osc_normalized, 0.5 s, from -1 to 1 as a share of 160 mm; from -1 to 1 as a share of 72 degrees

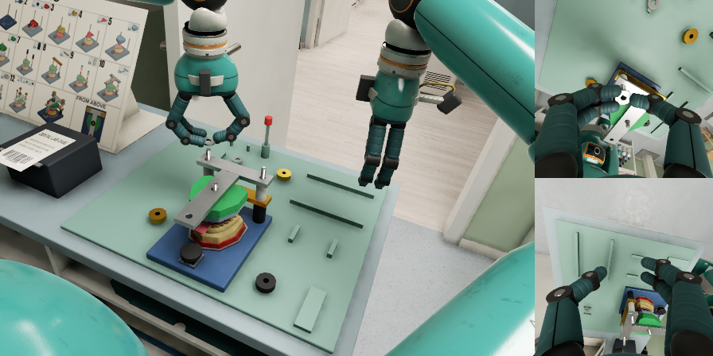R 522 -198 159, 0 -1 -100, -97 -25 0, 47, tips 0 -33 145, 12 32 147, -12 32 147. L 471 53 143, 1 -2 -100, 49 -87 2, 10, tips 0 16 129, 12 -11 130, -12 -13 130. Base. Camera 24 -224 467, 75 29 -60, 41 -91 8

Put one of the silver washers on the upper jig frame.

[0.000, 0.000, 0.000, 0.000, 0.000, 0.000, 0.25, 0.000, 0.000, 0.000, 0.000, 0.000, 0.000, 0.000, 0.000, 0.000, -0.002, -0.002, -0.120, 0.000, 0.000, 0.000, 0.90, 0.000, 0.000, 0.000, 0.000, 0.000, 0.000, 0.000, 0.000, 0.000, 0.000, 0.000, 0.000]
